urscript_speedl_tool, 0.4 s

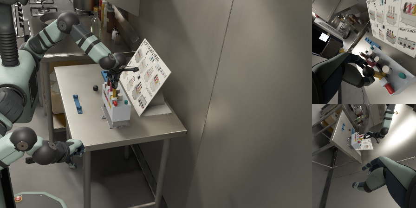R -181 835 868, 32 92 20, 21 -27 94, 28, tips 13 11 104, 13 67 106, 5 37 62, -8 34 55. L -111 866 1433, 1 100 1, 35 1 -94, 34, tips 13 -16 104, 20 -62 106, 5 -62 105, -8 -34 55. Base. Camera 1954, 6 56 83, 99 -10 0

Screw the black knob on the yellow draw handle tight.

speedl(in_tool([-0.001, 0.000, 0.001, 0.00, 0.00, 0.00]), a=5) # right
rq_move(164) # right
set_thumb([0.000, 0.000, 0.000]) # right
set_index([0.000, 0.000, 0.000]) # right
set_middle([0.000, 0.000, 0.000]) # right
set_ring([0.000, 0.000, 0.000]) # right
speedl(in_tool([0.002, -0.001, 0.003, 0.00, 0.00, 0.00]), a=5) # left
rq_move(148) # left
set_thumb([0.000, 0.000, 0.000]) # left
set_index([0.000, 0.000, 0.000]) # left
set_middle([0.000, 0.000, 0.000]) # left
set_ring([0.000, 0.000, 0.000]) # left
set_base([0.000, 0.000, 0.000])
